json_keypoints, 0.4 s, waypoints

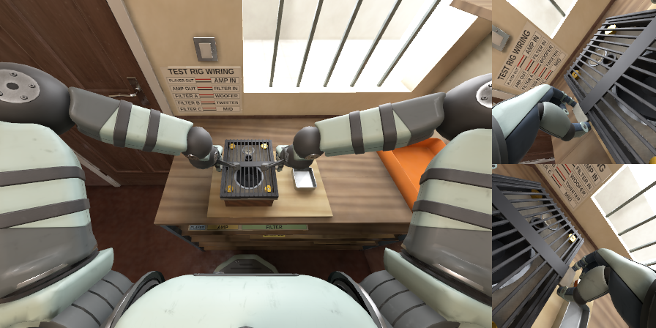R 478 -121 130, 0 1 -100, 100 1 0, 20, tips 13 16 105, 13 62 105, 5 37 59, -9 34 53. L 476 99 131, -1 1 -100, -100 -1 1, 20, tips 13 -17 104, 13 -63 105, 5 -37 59, -9 -34 53. Base. Head 0 55. Camera 128 0 635, 57 0 -82, 0 -100 0
{"right": {"points": [478.4, -121.5, 249.9, 458.0, -120.9, 129.9, 498.3, -120.5, 129.9], "thumb": [12.9, 16.4, 104.5], "index": [12.5, 61.9, 105.0], "middle": [5.1, 36.6, 59.4], "ring": [-8.5, 34.0, 52.8]}, "left": {"points": [477.5, 97.8, 251.4, 456.1, 99.0, 131.7, 496.0, 99.3, 131.2], "thumb": [13.2, -17.1, 104.2], "index": [13.1, -62.7, 104.9], "middle": [5.0, -36.5, 59.3], "ring": [-8.7, -33.9, 52.7]}, "base": [0.0, 0.0, 0.000], "head": [0.002, 0.960]}

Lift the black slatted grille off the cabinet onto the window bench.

{"right": {"points": [477.2, -121.1, 283.8, 464.4, -120.5, 163.8, 489.7, -120.3, 163.8], "thumb": [17.8, 56.8, 85.6], "index": [20.7, 19.6, 82.0], "middle": [5.1, 36.6, 55.4], "ring": [-8.5, 34.0, 50.8]}, "left": {"points": [477.3, 97.8, 284.7, 463.4, 99.1, 164.9, 488.2, 99.2, 164.6], "thumb": [17.2, -57.3, 85.1], "index": [19.5, -20.4, 83.9], "middle": [5.0, -36.6, 56.3], "ring": [-8.7, -33.9, 50.0]}}
